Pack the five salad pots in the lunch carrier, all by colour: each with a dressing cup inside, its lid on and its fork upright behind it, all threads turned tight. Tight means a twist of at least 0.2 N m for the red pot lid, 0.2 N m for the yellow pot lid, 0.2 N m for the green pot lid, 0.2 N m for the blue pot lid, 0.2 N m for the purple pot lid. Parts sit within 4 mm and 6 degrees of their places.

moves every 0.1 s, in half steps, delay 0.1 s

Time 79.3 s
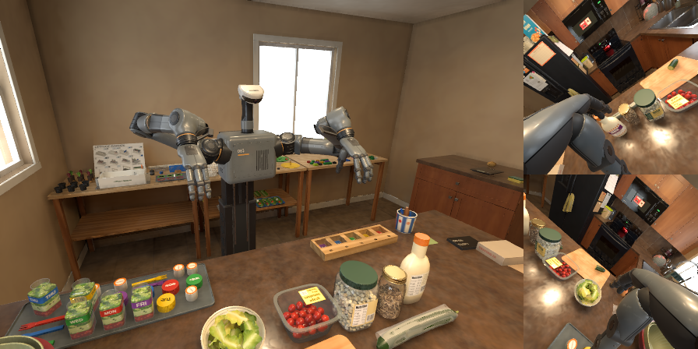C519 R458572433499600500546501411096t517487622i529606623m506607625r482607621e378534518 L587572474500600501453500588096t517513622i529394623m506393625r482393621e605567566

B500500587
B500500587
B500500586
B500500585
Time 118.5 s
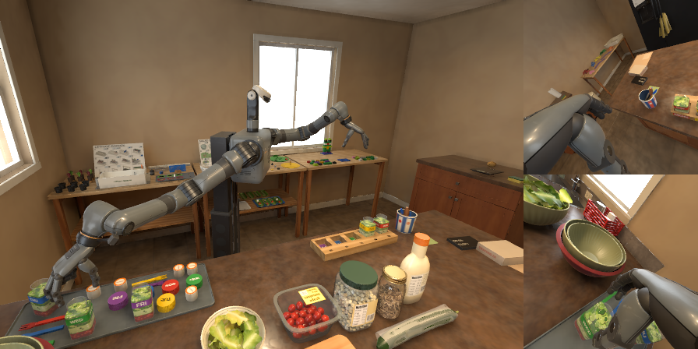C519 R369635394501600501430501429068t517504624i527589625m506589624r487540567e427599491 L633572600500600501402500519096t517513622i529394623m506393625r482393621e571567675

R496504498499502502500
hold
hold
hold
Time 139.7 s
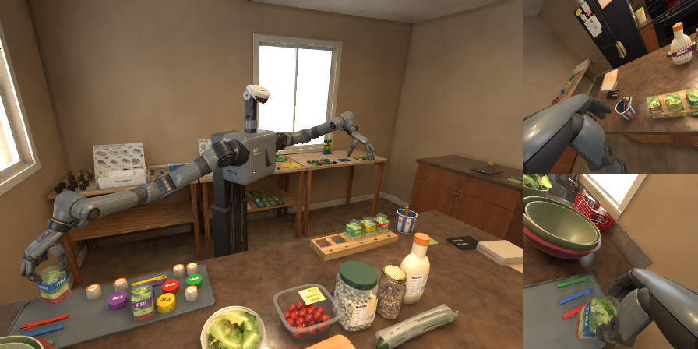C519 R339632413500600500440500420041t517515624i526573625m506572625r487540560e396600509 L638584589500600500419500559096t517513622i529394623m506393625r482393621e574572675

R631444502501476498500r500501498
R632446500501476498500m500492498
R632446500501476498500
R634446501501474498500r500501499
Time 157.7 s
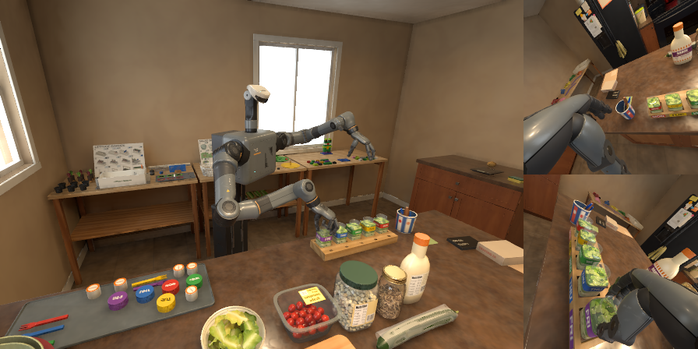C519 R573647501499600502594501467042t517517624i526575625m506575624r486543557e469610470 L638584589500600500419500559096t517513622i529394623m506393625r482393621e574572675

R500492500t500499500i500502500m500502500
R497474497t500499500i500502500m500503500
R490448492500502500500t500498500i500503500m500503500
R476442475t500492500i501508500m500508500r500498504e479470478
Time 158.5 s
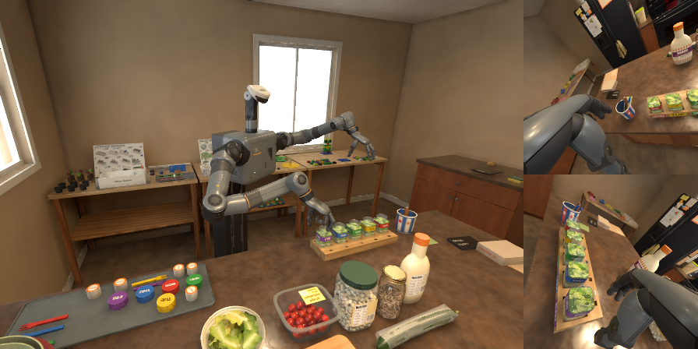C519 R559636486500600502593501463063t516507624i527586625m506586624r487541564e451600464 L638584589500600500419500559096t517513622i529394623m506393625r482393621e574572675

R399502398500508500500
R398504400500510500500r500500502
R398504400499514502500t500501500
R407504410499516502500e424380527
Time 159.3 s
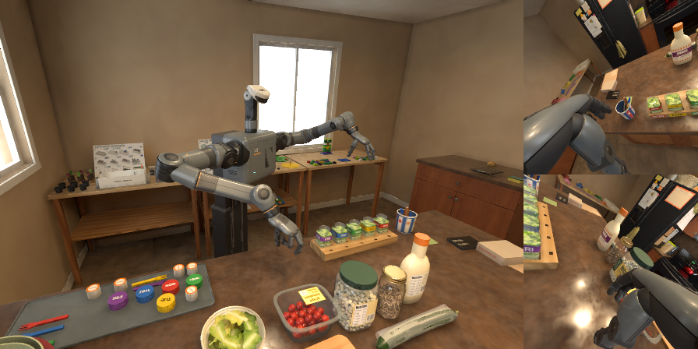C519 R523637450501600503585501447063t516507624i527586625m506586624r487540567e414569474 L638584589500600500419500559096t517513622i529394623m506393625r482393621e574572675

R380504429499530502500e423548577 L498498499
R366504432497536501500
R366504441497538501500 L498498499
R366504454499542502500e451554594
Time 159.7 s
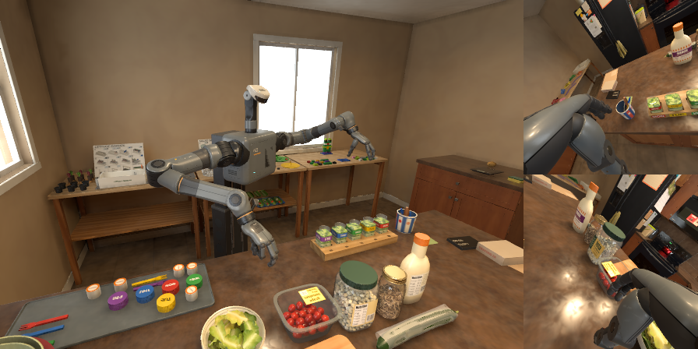C519 R500638437501600502572500431063t516507624i527586625m506586624r487540567e401577487 L638584589500600500419500559096t517513622i529394623m506393625r482393621e574572675

R364504464499546502500e465574600
R361506476499548502500e480588608 L502502501
R359508486501550503500e494584605
R360510495501554503500e505572599
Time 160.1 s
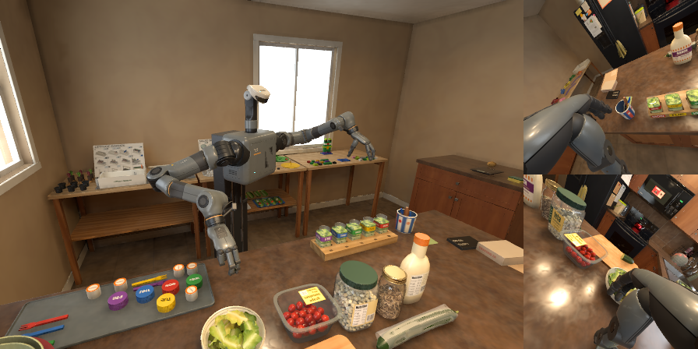C519 R470638429501600501545500411063t516507624i527586625m506586624r487540567e392591509 L638584589500600500419500559096t517513622i529394623m506393625r482393621e574572675

R360512499501556503500e517570591
R363516502501556503500e521558580
R364518501500558500500e529556566
R363518502500558500500e531546551
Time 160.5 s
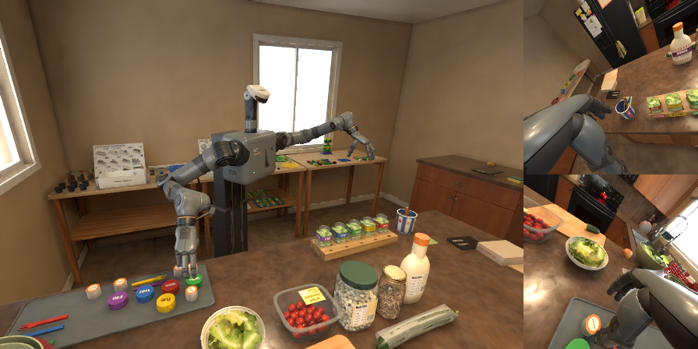C519 R440640428501600501506501400063t516507624i527586625m506586624r487540567e394605529 L638584589500600500419500559096t517513622i529394623m506393625r482393621e574572675

R363520502502560501500
R363520502501560503500
R364520501501560503500
R364520501502560501500
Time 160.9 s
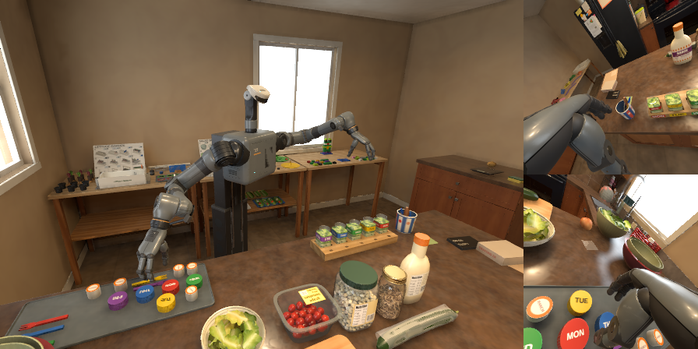C519 R410643428500600500463500407063t516507624i527586625m506586624r487540567e399611538 L638584589500600500419500559096t517513622i529394623m506393625r482393621e574572675

R364520501500560500500
R364520499500558500500e503504477
R364520499501558503500e498500467
R366518499501558503500e498500456
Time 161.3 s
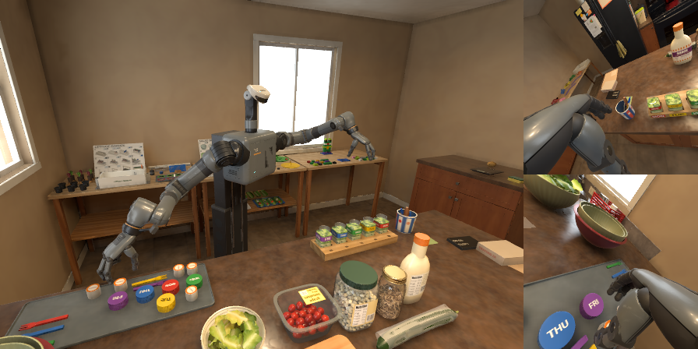C519 R376647428500600501424501435063t516507624i527586625m506586624r487540567e400613534 L638584589500600500419500559096t517513622i529394623m506393625r482393621e574572675

R378520498499554502500e500500452
R404526497500542500500
R436528498500530500500
R470518499499516502500
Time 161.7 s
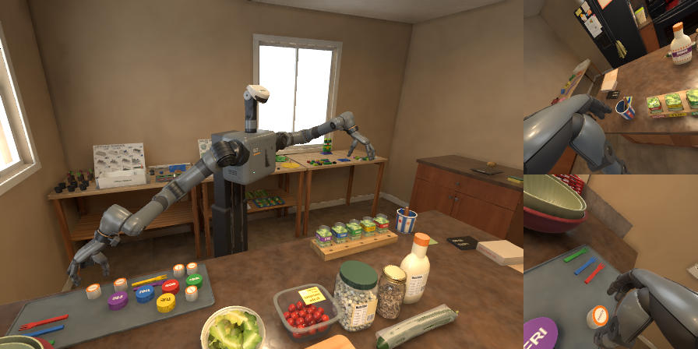C519 R355651428501600500408501460063t516507624i527586625m506586624r487540567e400612527 L638584589500600500419500559096t517513622i529394623m506393625r482393621e574572675

hold
hold
hold
hold
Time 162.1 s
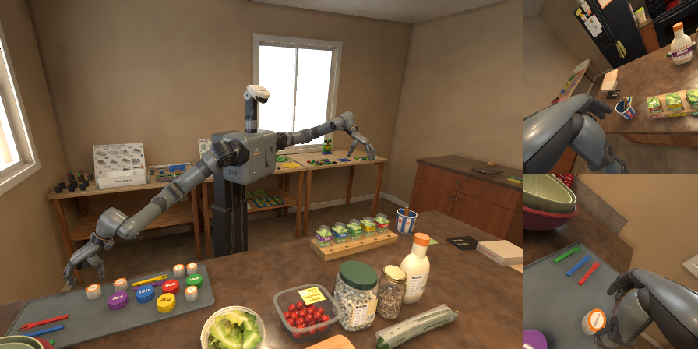C519 R353652428500600500407500464063t516507624i527586625m506586624r487540567e400613525 L638584589500600500419500559096t517513622i529394623m506393625r482393621e574572675

R501502498
R502504496
R502502494
hold
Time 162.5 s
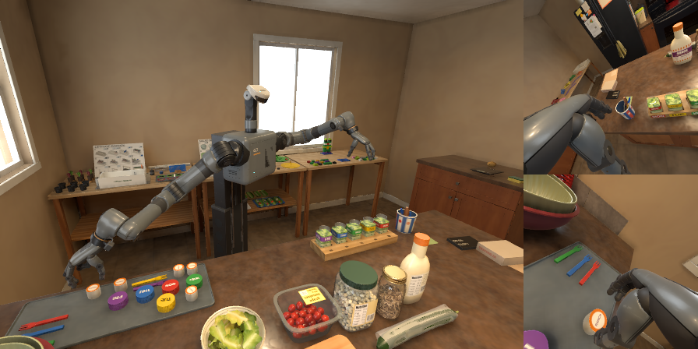C519 R353653427500600500407500464063t516507624i527586625m506586624r487540567e400613524 L638584589500600500419500559096t517513622i529394623m506393625r482393621e574572675

hold
R500504500t500499500
R503518503t500504500i500496500m500495500
R506532507503500499500
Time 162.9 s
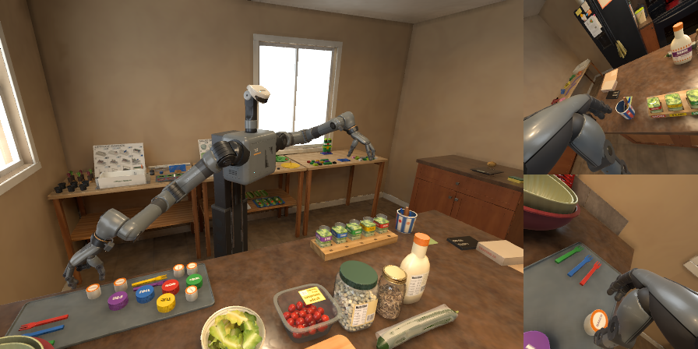C519 R353653427500600500407500464063t516507624i527586625m506586624r487540567e400613524 L638584589500600500419500559096t517513622i529394623m506393625r482393621e574572675

R507538505i500496500m500495500
R504534502500500500500t500503500i500497500
R502526501t500503500m500498500
R499518502t500501500i500498500m500499500
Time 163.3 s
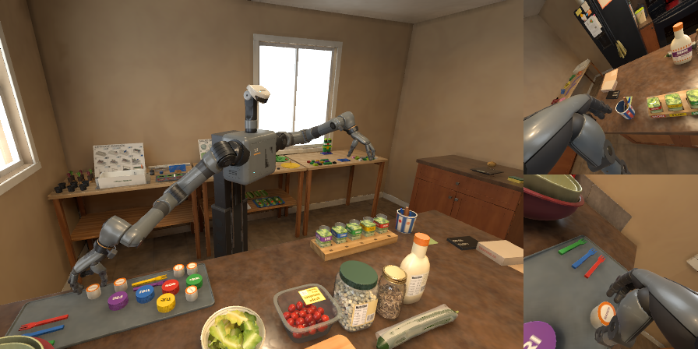C519 R354661428500600501407500464053t517512624i527582625m506581624r487540567e402615524 L638584589500600500419500559096t517513622i529394623m506393625r482393621e574572675

Rt500502500i500498500m500498500
R500502500t501508499i500495499m500496499r500500498
Rt500501500i500500499m500501500r500499500
Rt500499500i500501500r500500501
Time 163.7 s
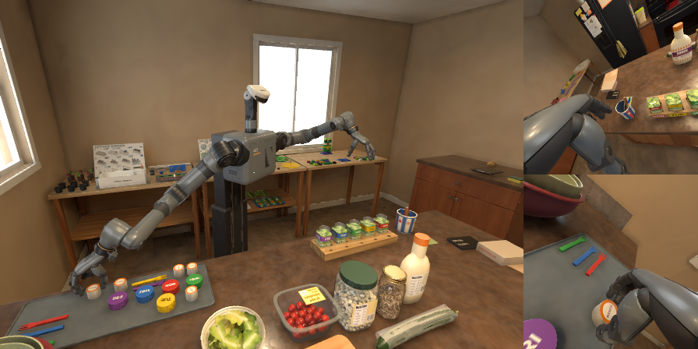C519 R354662428500600501407500464045t517516624i526578624m506578624r487540566e403616525 L638584589500600500419500559096t517513622i529394623m506393625r482393621e574572675

Rr500500501
hold
R499498502
hold
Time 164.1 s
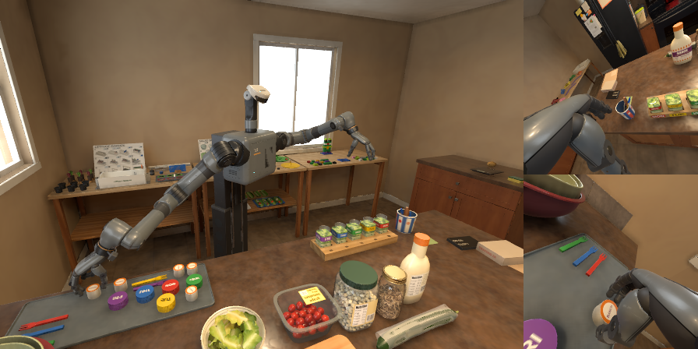C519 R354662428500600501407500464050t517514624i527580625m506580624r487540567e403616524 L638584589500600500419500559096t517513622i529394623m506393625r482393621e574572675

hold
hold
Rt500506500i500495500m500495500
hold
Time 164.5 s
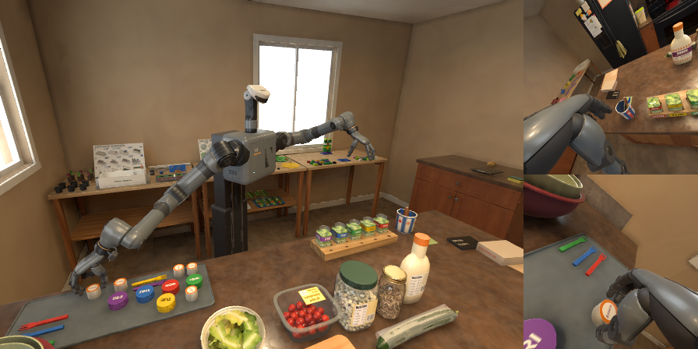C519 R354662428500600501407500464050t517514624i527580625m506580624r487540567e403616525 L638584589500600500419500559096t517513622i529394623m506393625r482393621e574572675

Ri500495500m500495500
Rt500505500i500495500m500495500
Ri500495500m500495500
Rt500504500i500495500m500495500
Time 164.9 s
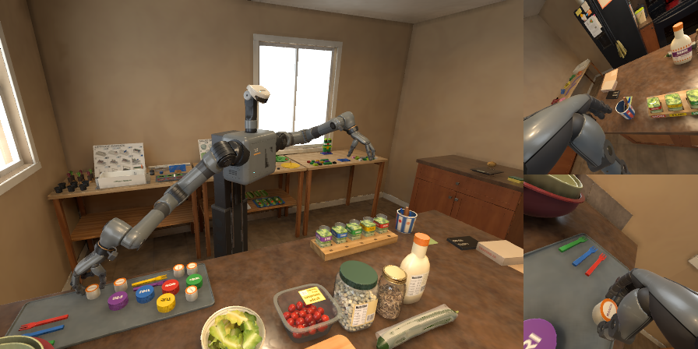C519 R354662428500600501407500464037t517520624i526574625m506574624r487540567e403616525 L638584589500600500419500559096t517513622i529394623m506393625r482393621e574572675

Rt500499500i500500499m500495500
Rt500502500i500499500m500499500
Rt501507498i500497499m500499499r500500499
Rt501510498i500495500m500499499r500500497
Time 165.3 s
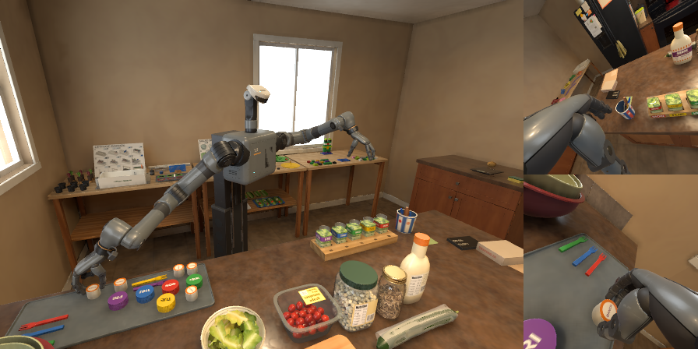C519 R354662428500600501407500464036t517519624i526572625m506571625r487540567e403616525 L638584589500600500419500559096t517513622i529394623m506393625r482393621e574572675

R502484501t501508498i500496499
R506456500500496500500m500497499r500500497
R524436499500486500500i500495499r500500497e484482517
R552432500500474500500r500500497e484482528
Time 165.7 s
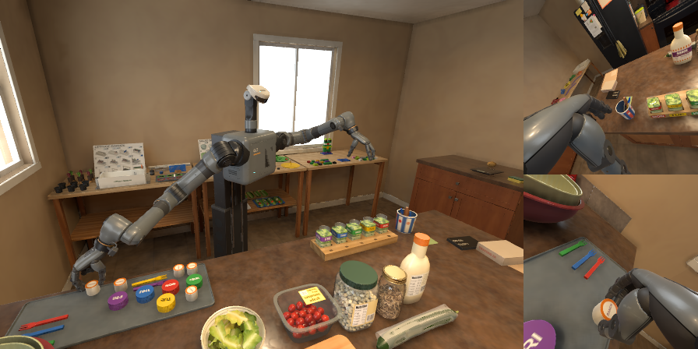C519 R357654428500600500408500460034t517522623i526572624m506571624r487540563e401614526 L638584589500600500419500559096t517513622i529394623m506393625r482393621e574572675

R584440500500462500500t500507499r500500497e489490537
R613458499500452500500t500508499r500500497e497498540
R631472497501448498500t501509499i500495499m500496499e500500537
R636478495501446498500t501510499i500494499r500501498e501498530
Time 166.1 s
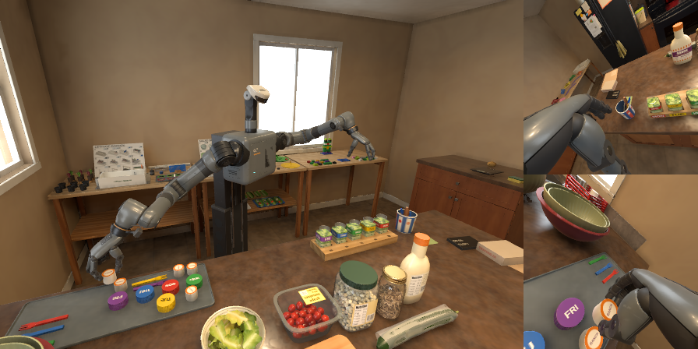C519 R379645428499600500426500433033t516522623i526572624m506571624r487540559e399613534 L638584589500600500419500559096t517513622i529394623m506393625r482393621e574572675

R638482496501444498500r500501498e498496521
R637480498498442499500e497494514
R637480498499442497500r500501499e495494502
R638480496501442498500e493492491
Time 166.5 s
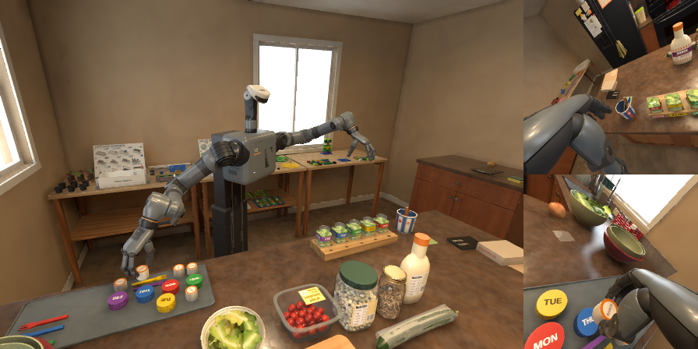C519 R404641428499600500455500411033t516522624i526572624m506571624r487541557e399612537 L638584589500600500419500559096t517513622i529394623m506393625r482393621e574572675

R638480496501442498500e492490477
R640480495501442498500e491490468
R638482496499442497500e493492458
R638480496498440499500
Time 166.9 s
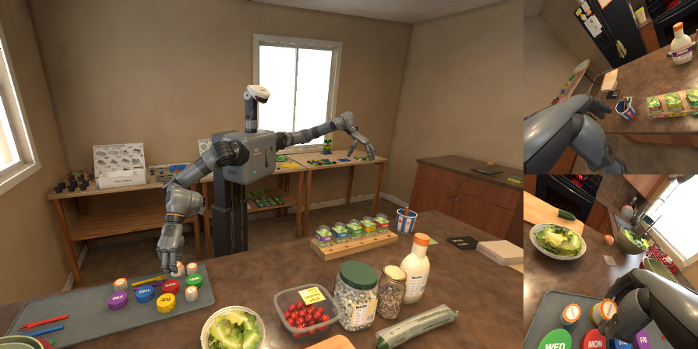C519 R437637428500600501501501400033t516522624i526572624m506571624r487542557e397609531 L638584589500600500419500559096t517513622i529394623m506393625r482393621e574572675

R639480498498440499500
R639480498501442498500
R637482502501442498500
R637484508499444497500
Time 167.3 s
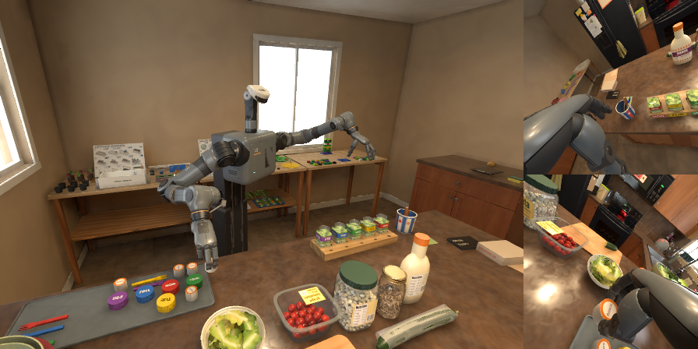C519 R466633429499600501543501410033t516522624i526572624m506571624r487542557e398608516 L638584589500600500419500559096t517513622i529394623m506393625r482393621e574572675

R638488517499446497500
R636490527498446499500
R634494537500448500500e531482420
R632494547501450498500e536482422
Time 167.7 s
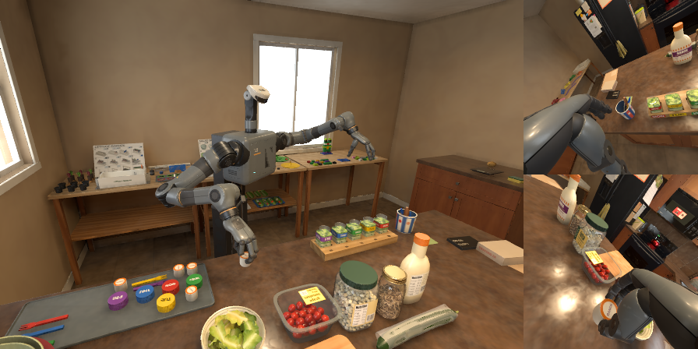C519 R495631435499600500574501433033t516522624i526572624m506571624r487542557e404605498 L638584589500600500419500559096t517513622i529394623m506393625r482393621e574572675

R626494556501454498500
R622494565499456497500
R618494572499460497500
R615494579501462498500
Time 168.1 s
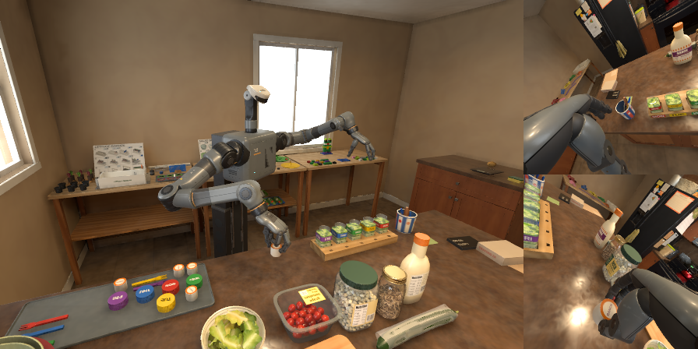C519 R518631447499600500590501457033t516522624i526572624m506571624r487542557e412603487 L638584589500600500419500559096t517513622i529394623m506393625r482393621e574572675

R613494583501466498500
R610496584501470498500
R610496586501472498500
R610494586501474498500
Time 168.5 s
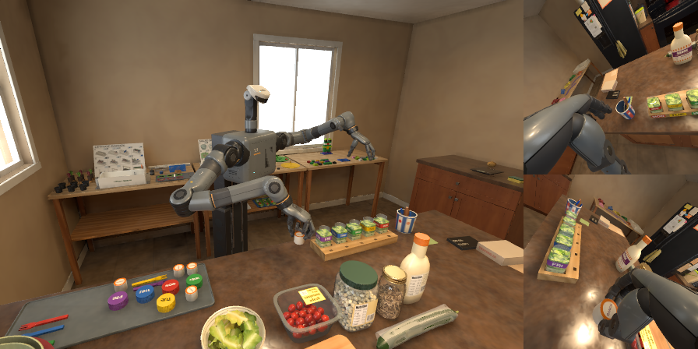C519 R541630465499600500598501480033t516522624i526572624m506571624r487542557e428602474 L638584589500600500419500559096t517513622i529394623m506393625r482393621e574572675

R610494586501478498500
R612494587501482498500e625532486
R612494587501484498500e630530499
R611494588501486498500
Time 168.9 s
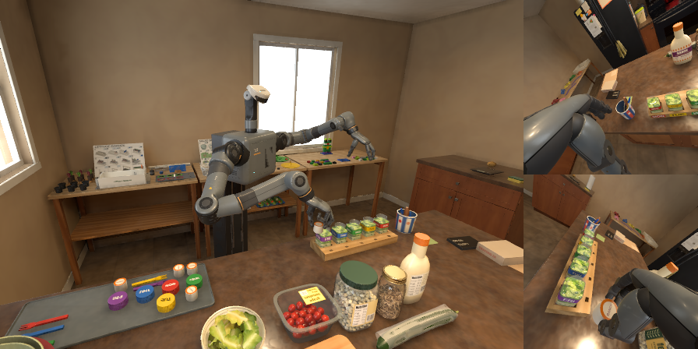C519 R567629486499600500600501497033t516522624i526572624m506571624r487542557e459608468 L638584589500600500419500559096t517513622i529394623m506393625r482393621e574572675

R608496585499488497500
R602496583499488497500
R588504570501490498500
R565518552501492498500
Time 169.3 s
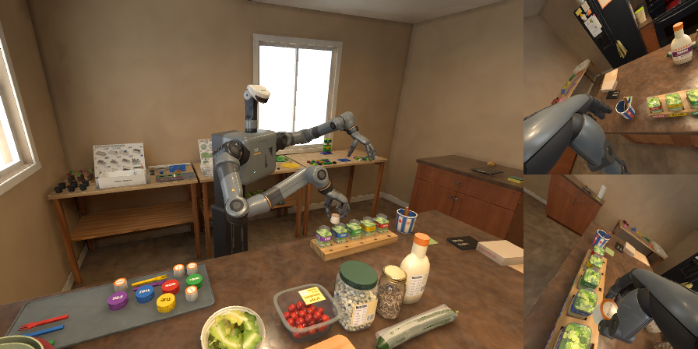C519 R586628502500600500600500505033t516522624i526572624m506571624r487542557e479609471 L638584589500600500419500559096t517513622i529394623m506393625r482393621e574572675

R539520531
R517512511
hold
hold
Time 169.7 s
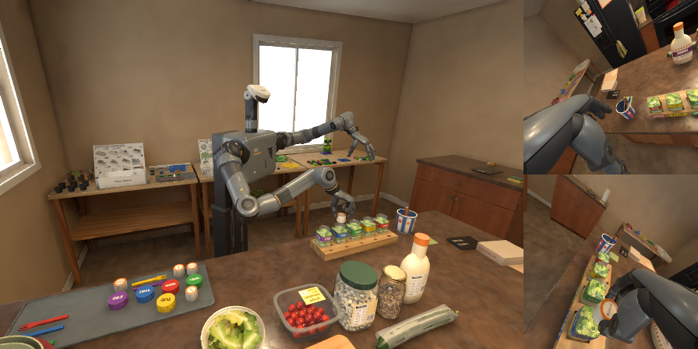C519 R593632507500600500600500508033t516522624i526572624m506571624r487542557e488610475 L638584589500600500419500559096t517513622i529394623m506393625r482393621e574572675

hold
R499514502
R499528502
R499532502
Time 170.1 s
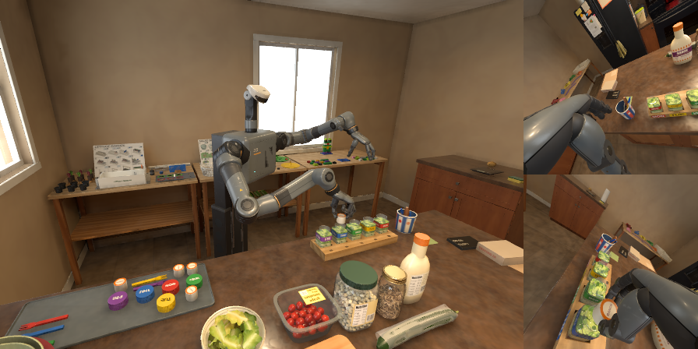C519 R593634507500600500600500508033t516522624i526572624m506571624r487542557e488610475 L638584589500600500419500559096t517513622i529394623m506393625r482393621e574572675

R499528502
R498524499
R500522500
R500520500
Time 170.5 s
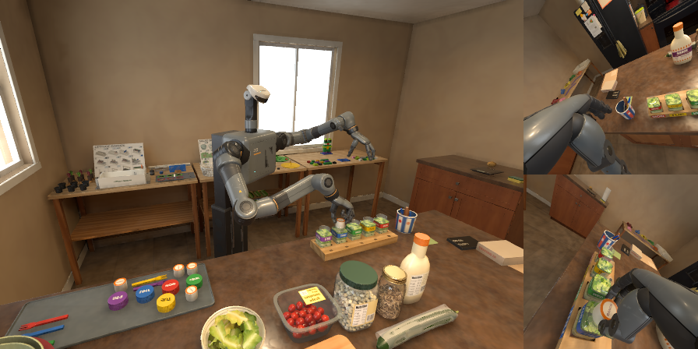C519 R593639508500600500600500508033t516522624i526572624m506571624r487542557e486613476 L638584589500600500419500559096t517513622i529394623m506393625r482393621e574572675

R500516500
R500508500
Rt502510498r500501499
hold
